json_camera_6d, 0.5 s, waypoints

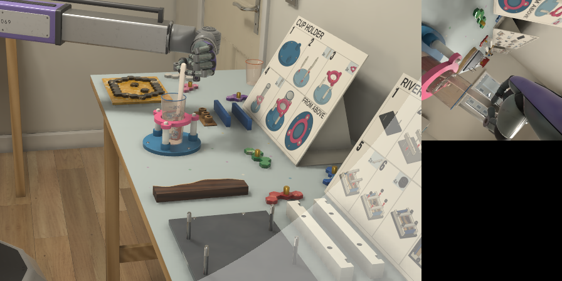R -71 -164 1665, -71 25 -66, 71 29 -64, 0, tips 17 36 104, 19 58 103, 7 33 70, -8 29 64, -17 31 56. Base. Camera 659, 4 -93 -37
{"arm": {"position": [-0.071, -0.164, 1.665], "rotation": [-0.031, 0.923, 0.384, 0.708, 0.292, -0.643], "gripper": 0.000, "thumb": [0.017, 0.036, 0.104], "index": [0.019, 0.058, 0.103], "middle": [0.007, 0.033, 0.070], "ring": [-0.008, 0.029, 0.064], "little": [-0.017, 0.031, 0.056]}, "base": [0.000, 0.000, 0.000]}

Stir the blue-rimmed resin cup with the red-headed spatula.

{"arm": {"position": [-0.110, -0.160, 1.650], "rotation": [-0.030, 0.923, 0.384, 0.709, 0.290, -0.643], "gripper": 0.000, "thumb": [0.017, 0.039, 0.102], "index": [0.020, 0.052, 0.100], "middle": [0.007, 0.033, 0.070], "ring": [-0.008, 0.029, 0.062], "little": [-0.017, 0.031, 0.057]}, "base": [0.000, 0.000, 0.000]}
